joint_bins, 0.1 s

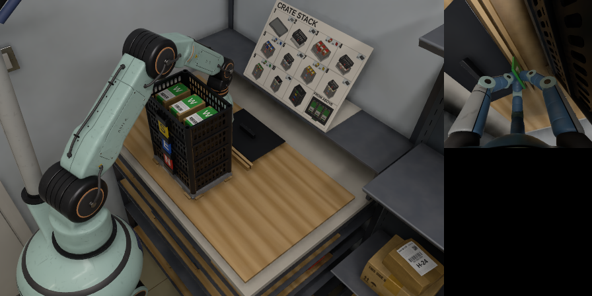R joints -16 43 83 -2 49 -103, 554 164 94, 0 0 -100, -51 86 0, 1, tips 0 -8 146, 9 5 147, -7 2 146. Torso joints 312. Base. Camera -105 -704 1091, 43 55 -71, 79 -61 0

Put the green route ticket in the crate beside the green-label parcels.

128 122 126 128 136 128 0 128 128 128 128 128 128 128 128 128 128 128 128 128
